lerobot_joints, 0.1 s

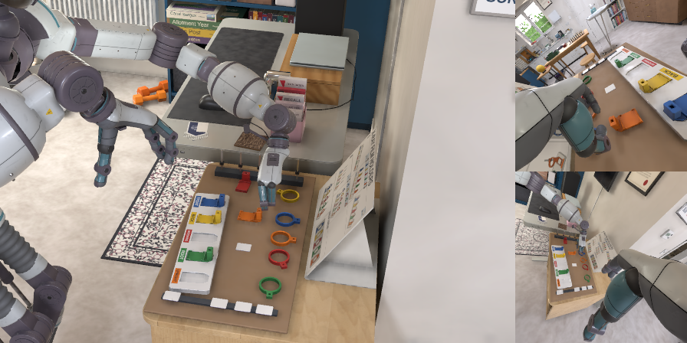R joints 82 91 -29 130 111 -74 -1, 476 -341 524, 0 0 -100, 72 70 0, 119, tips 21 -14 152, 30 130 154, 6 130 155. L joints 90 45 -85 80 -67 58 107, 735 183 67, 0 -3 -100, 5 100 -3, 17, tips 24 -32 133, 25 -84 136, 9 -54 93. Torso joints 468. Camera 739 -1412 1230, -2 84 -55, 100 4 3
{"right_j1.pos": 82.3, "right_j2.pos": 91.1, "right_j3.pos": -29.3, "right_j4.pos": 129.9, "right_j5.pos": 110.8, "right_j6.pos": -74.3, "right_j7.pos": -1.3, "right_grip.pos": 100, "right_thumb_x.pos": 21.3, "right_thumb_y.pos": -13.6, "right_thumb_z.pos": 151.9, "right_index_x.pos": 29.9, "right_index_y.pos": 129.6, "right_index_z.pos": 153.6, "right_middle_x.pos": 5.8, "right_middle_y.pos": 130.3, "right_middle_z.pos": 154.5, "left_j1.pos": 90.5, "left_j2.pos": 44.9, "left_j3.pos": -85.2, "left_j4.pos": 79.6, "left_j5.pos": -66.6, "left_j6.pos": 58.1, "left_j7.pos": 107.0, "left_grip.pos": 14, "left_thumb_x.pos": 24.0, "left_thumb_y.pos": -31.9, "left_thumb_z.pos": 132.9, "left_index_x.pos": 25.4, "left_index_y.pos": -83.7, "left_index_z.pos": 135.6, "left_middle_x.pos": 8.9, "left_middle_y.pos": -54.1, "left_middle_z.pos": 92.5, "t1.pos": 468.3}

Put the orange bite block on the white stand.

{"right_j1.pos": 82.4, "right_j2.pos": 91.0, "right_j3.pos": -29.3, "right_j4.pos": 129.9, "right_j5.pos": 110.8, "right_j6.pos": -74.3, "right_j7.pos": -1.3, "right_grip.pos": 100, "right_thumb_x.pos": 21.2, "right_thumb_y.pos": -13.5, "right_thumb_z.pos": 151.9, "right_index_x.pos": 30.0, "right_index_y.pos": 129.5, "right_index_z.pos": 153.6, "right_middle_x.pos": 5.7, "right_middle_y.pos": 130.2, "right_middle_z.pos": 154.5, "left_j1.pos": 89.3, "left_j2.pos": 45.6, "left_j3.pos": -85.5, "left_j4.pos": 80.9, "left_j5.pos": -67.2, "left_j6.pos": 56.7, "left_j7.pos": 107.1, "left_grip.pos": 14, "left_thumb_x.pos": 24.0, "left_thumb_y.pos": -31.8, "left_thumb_z.pos": 132.9, "left_index_x.pos": 25.3, "left_index_y.pos": -83.7, "left_index_z.pos": 135.5, "left_middle_x.pos": 8.9, "left_middle_y.pos": -54.1, "left_middle_z.pos": 92.7, "t1.pos": 468.3}
